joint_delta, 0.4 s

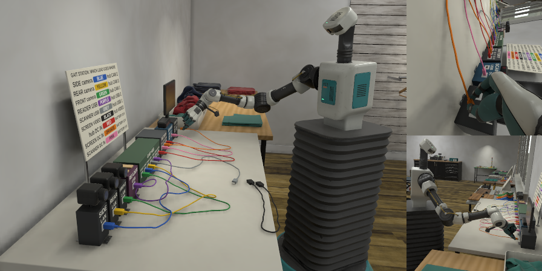R joints 28 52 74 78 -57 -93, 576 -561 852, 57 -34 -75, 51 86 0, 0, tips 15 37 124, 17 58 126, 7 45 63, -10 42 56, -22 42 51. Torso joints 283. Base. Camera 1192 1078 1325, -39 -88 -28, -92 40 2

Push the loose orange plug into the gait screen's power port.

R516492483498490482500t502513496i502485495m500500499r500501499l501499500 B500500500
